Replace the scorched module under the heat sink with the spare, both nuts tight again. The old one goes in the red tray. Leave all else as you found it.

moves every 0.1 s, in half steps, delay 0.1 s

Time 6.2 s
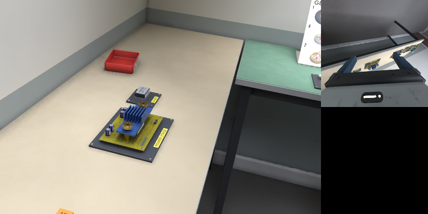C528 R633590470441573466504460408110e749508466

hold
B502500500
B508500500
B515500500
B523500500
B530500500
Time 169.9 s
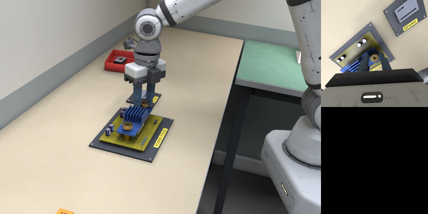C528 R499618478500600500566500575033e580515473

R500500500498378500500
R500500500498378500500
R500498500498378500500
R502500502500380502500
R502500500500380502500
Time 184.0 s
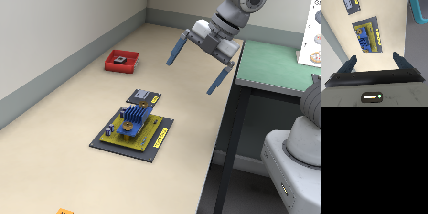C528 R525583453457590502583540461109e637504472

hold
hold
hold
hold
hold
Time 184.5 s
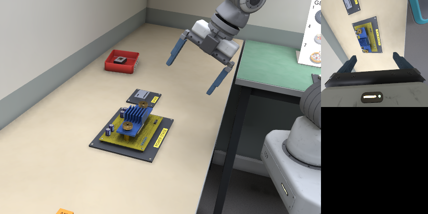C528 R525583453458591502583540461109e637504472

hold
hold
hold
hold
hold
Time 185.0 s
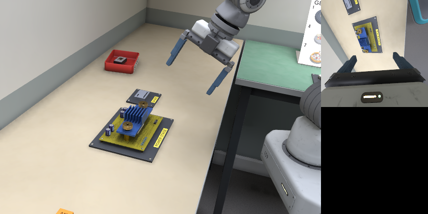C528 R525583453458591502583540461109e637504472

done
